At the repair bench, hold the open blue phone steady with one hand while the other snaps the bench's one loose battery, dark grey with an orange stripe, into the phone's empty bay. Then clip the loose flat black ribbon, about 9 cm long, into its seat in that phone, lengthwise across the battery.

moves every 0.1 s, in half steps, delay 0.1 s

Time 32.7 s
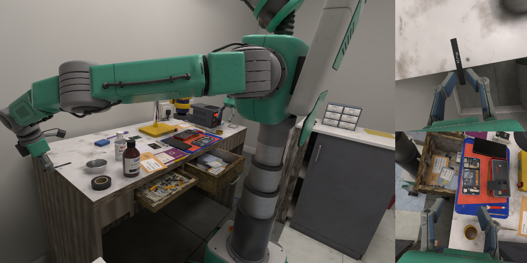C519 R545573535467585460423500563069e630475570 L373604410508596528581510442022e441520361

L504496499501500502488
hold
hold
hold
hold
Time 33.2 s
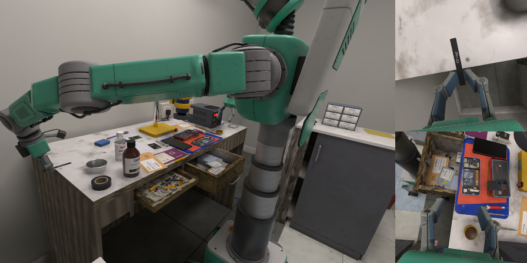C519 R545573535467585460423500563069e630475570 L373604410507596528581511442013e441520360

hold
L503494498500500500497
L504486499500500500497
L504478502500500500497
L506474505
L509474506
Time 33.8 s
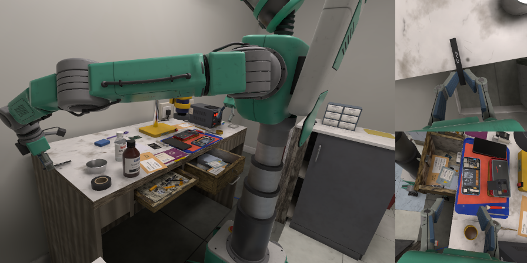C519 R545573535467585460423500563069e630475570 L373601410507596528581511442013e441518359

L508482504
hold
hold
hold
L508492509
L519488521501500497500
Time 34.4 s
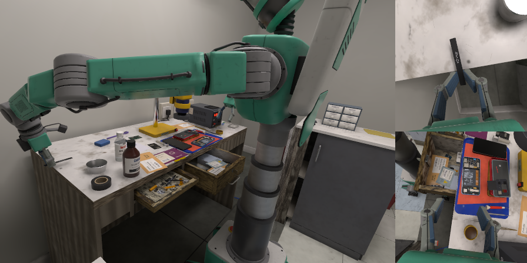C519 R545573535467585460423500563069e630475570 L374599411507596528581511442013e440517358

L533482541
L546478560501500497500
L555470573501500497500e494472516
L561468582501500494500
L562468583501500494500
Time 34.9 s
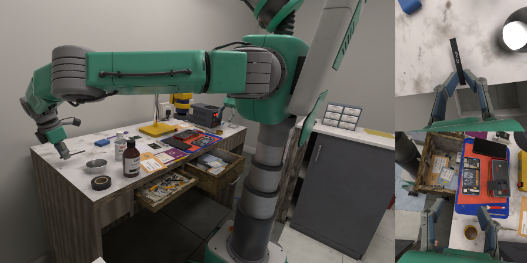C519 R545573535467585460423500563069e630475570 L385594425510595529581509442013e440510359

L562470583501502494500
L564468582501502494500
L563468581501500494500
L561468582501500494500
L561470582501500494500
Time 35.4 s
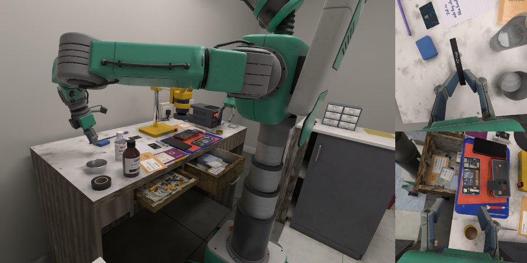C519 R545573535467585460423500563069e630475570 L401587448515595529581505442013e439505368

L563470581503500493500
L564470579503502493500
L570472573
L580474566502502496500
L588478551503502498500
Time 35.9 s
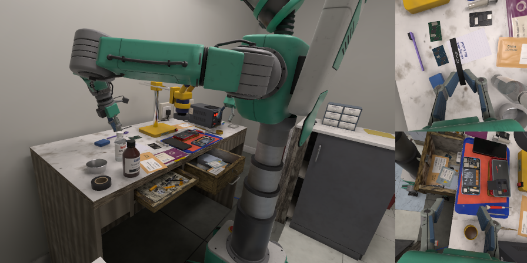C519 R545573535467585459423500563069e630475570 L419580469520594530581502441013e440501379

L595484536503504498500
L603490519503504498500
L605494505503506498500
L605500491504506499500
L603504480504506499500
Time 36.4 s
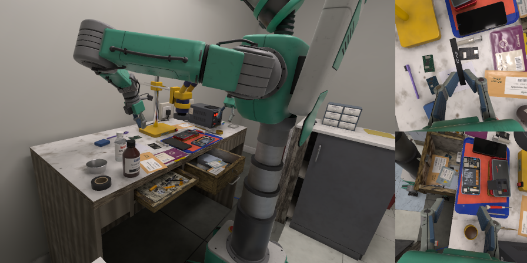C519 R546573535467585459423500563069e630475570 L446577476522592531578502438013e440496380

L602504476503506501500
L604506475503506501500
L605506479504506502500
L603508487
L602512503502502503500
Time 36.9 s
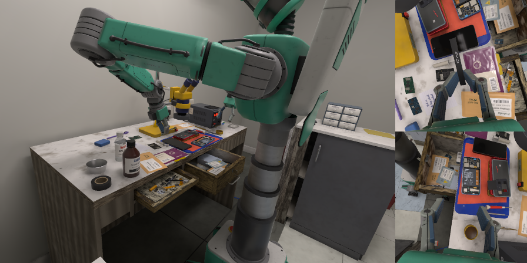C519 R546573535467585459423500563069e630475570 L473580471522592533575506434013e441490382

L598516522501500504500
L588518544499496506500
L578522560498492508500
L562522576497488509500
L552522586497486509500
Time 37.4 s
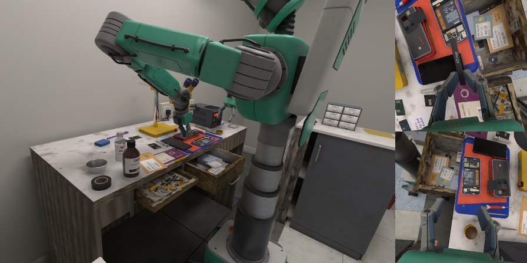C519 R546573535467585460423500563069e629475570 L495585480516593533576509436013e447489402

R501496497 L546522588497486509500
L543522587498486511500
L538524580500488510500
L533524569500490507500
L522524546501494504500
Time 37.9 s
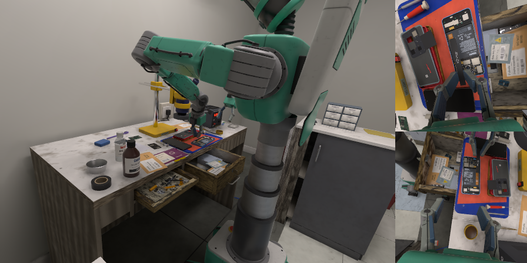C519 R546573536467585459423500563069e629475570 L509593505503595531583515446013e465497432

L510520522
L502510506
hold
hold
hold
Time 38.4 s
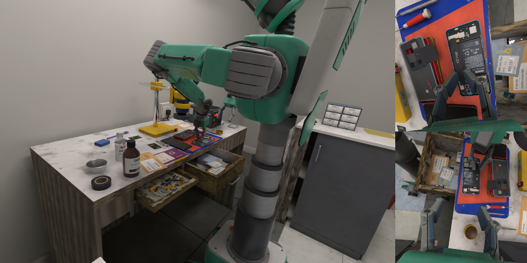C519 R546573535467585459423500563069e629474570 L511596511501595531584516447013e468500435

hold
hold
L498498497
L497498495
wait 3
L503504498494500502500
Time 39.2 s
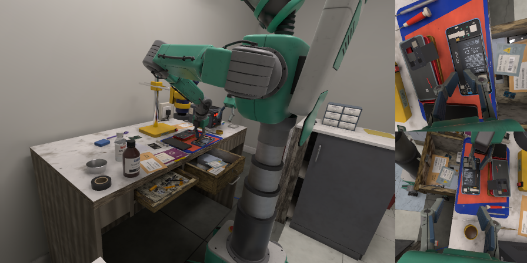C519 R546573535467585459423500563069e629475570 L511596510501595531584516447013e468500434

L503510498491500504500
L504512499489498505500
L503510498489498502505
L503506498494500502500
hold
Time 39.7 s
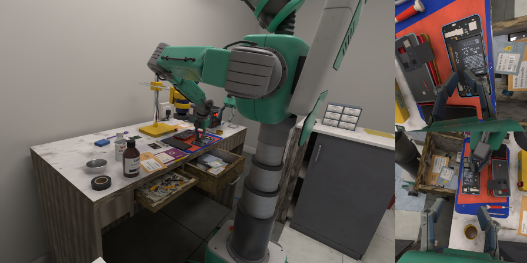C519 R546573536467585459423500563069e629475570 L511600511499597523584514447013e472502438

hold
hold
hold
hold
hold
L501488497
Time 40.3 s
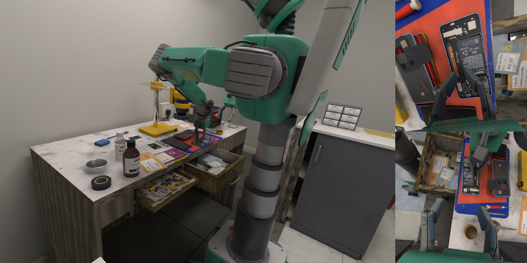C519 R546573535467585459423500563069e629475570 L511600511498597523583514447018e472502438

L502480499503500501500
L502480511511502502500
L506486523521506502500
L506492530527508503500
L506496530528508505500
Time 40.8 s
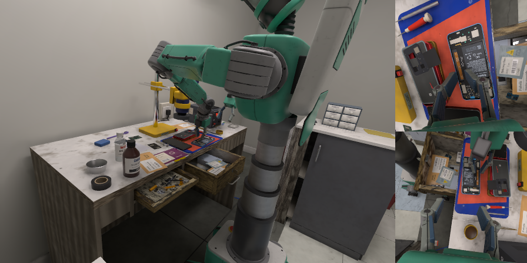C519 R546573535467585459423500563069e629475570 L512597514498594533582521446018e471500437

L506504523522506504500
L505508514516504501500
L503510505
L500508500503500501500
L501504497
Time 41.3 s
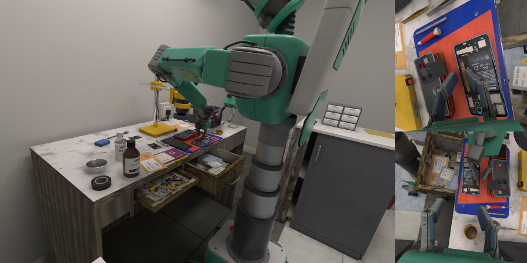C519 R546573535467585459423500563069e629475570 L513599519497589546579530447018e472503438

hold
hold
hold
L500500500
L502500503
L503500505
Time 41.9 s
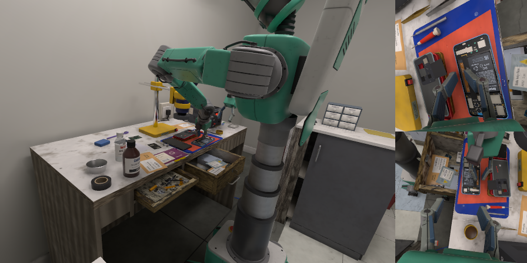C519 R546573535467585459423500563069e629475570 L513599519497589546579530447017e472504438

L505498504
L504490502
L505480497502500499514
L511466480499502496500
L517454464499504491539
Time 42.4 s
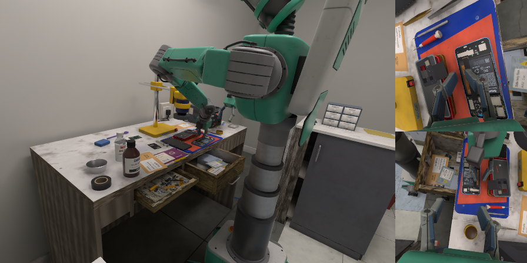C519 R546573536467585459423500563069e629475570 L515597520498588547579530447018e471501437

R499496496500500500500 L525448449498506487500
L532448437496506483540
L532452437495506482536
L529458446496506483521
L520470462498504489500
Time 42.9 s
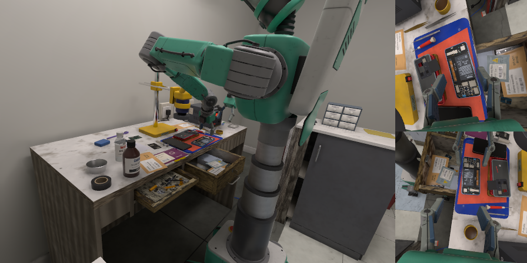C519 R545573535467585459423500563069e629475570 L522584506512589544580518442080e463492429

L513482477498502494500
L508492487498502497500
hold
hold
hold
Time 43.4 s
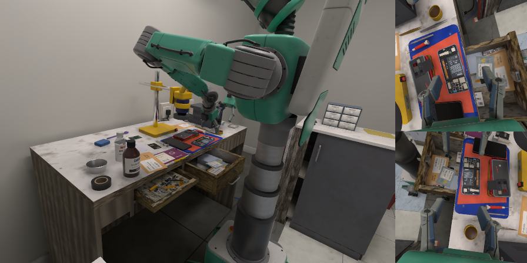C519 R545573535467585459423500563069e629475570 L524581502516589542579514440080e462491427

hold
hold
hold
hold
hold
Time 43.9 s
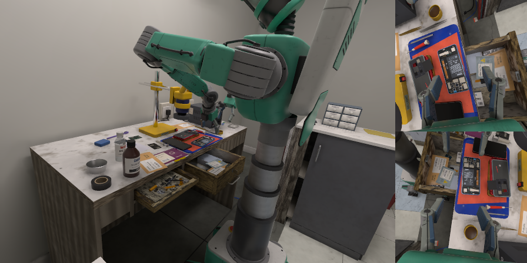C519 R545573535467585459423500563069e629475570 L524581502516589542579514440080e462491427

hold
hold
hold
hold
hold
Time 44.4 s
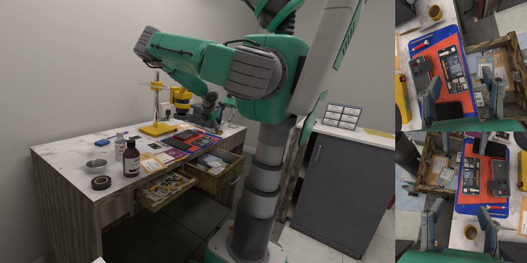C519 R545573535467585459423500563069e629475570 L524581502516589542579514440080e462491427

done
